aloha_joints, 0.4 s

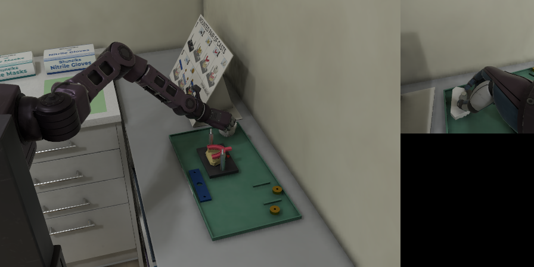R joints 94 19 136 79 27 -13 -88, 449 -618 51, 56 -32 -77, -46 -89 4, 14, tips 13 20 104, 13 58 105, 5 36 62, -8 33 55, -18 32 50. Torso joints 708. Base. Camera -825 -430 903, 82 -6 -57, -9 -100 -3
[1.633, 0.328, 2.377, 1.379, 0.464, -0.226, -1.540, 0.18, 0.013, 0.020, 0.104, 0.013, 0.058, 0.105, 0.005, 0.036, 0.062, -0.008, 0.033, 0.055, -0.018, 0.032, 0.050, 0.708, 0.000, 0.000, 0.000]

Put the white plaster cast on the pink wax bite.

[1.620, 0.328, 2.379, 1.371, 0.468, -0.226, -1.535, 0.10, 0.013, 0.025, 0.104, 0.013, 0.054, 0.105, 0.005, 0.036, 0.062, -0.008, 0.033, 0.055, -0.018, 0.032, 0.049, 0.708, 0.000, 0.000, 0.000]
